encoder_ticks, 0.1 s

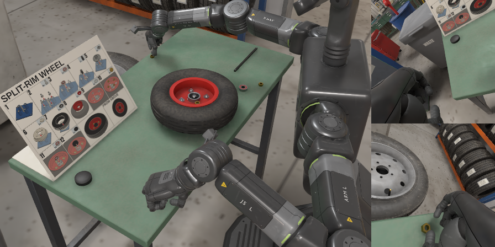R joints 95 30 -112 34 -107 62 -108, 695 -457 24, 0 0 -100, 54 -84 0, 14, tips 18 26 106, 17 68 108, 7 44 74, -10 40 66, -21 39 60. L joints 101 99 -79 125 83 -72 27, 373 421 169, 0 0 -100, -100 0 0, 9, tips 18 -30 106, 18 -65 108, 6 -43 74, -10 -40 66, -22 -39 59. Torso joints 248. Base. Camera 184 972 940, 18 -73 -66, -97 -24 0
3126,2389,769,2436,832,2751,820,14,18,26,106,17,68,108,7,44,74,-10,40,66,-21,39,60,3201,3178,1148,3473,2989,1230,2361,9,18,-30,106,18,-65,108,6,-43,74,-10,-40,66,-22,-39,59,248,0,0,2048

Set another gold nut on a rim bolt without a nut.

3101,2379,769,2419,830,2732,827,14,18,26,106,17,68,108,7,44,74,-10,40,66,-21,39,59,3201,3178,1148,3473,2989,1230,2361,10,18,-30,106,18,-64,108,6,-43,74,-10,-40,66,-22,-39,59,248,0,0,2048
